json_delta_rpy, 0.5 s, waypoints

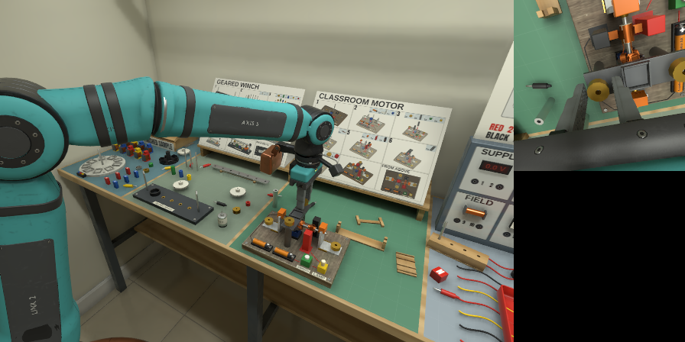R 528 -467 107, 0 0 -100, -95 31 0, 32. Camera -124 -495 558, 85 21 -49, 25 -97 1

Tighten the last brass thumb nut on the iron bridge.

{"arm": {"position": {"x": -0.2, "y": -0.4, "z": -0.1}, "rotation": {"roll": 0.0, "pitch": -0.2, "yaw": 43.1}}}
